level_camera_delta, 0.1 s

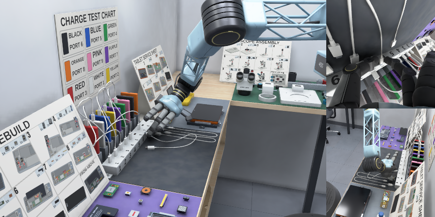R -42 539 1136, -57 64 -51, 3 -60 -80, 13, tips 0 -17 176, 30 122 159, 0 19 178, -30 125 157. Base. Camera 574, 0 36 93, 100 -1 0

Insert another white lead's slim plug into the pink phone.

R500500500500500500501t500500500i500503497m500500500r500500500 B500500500
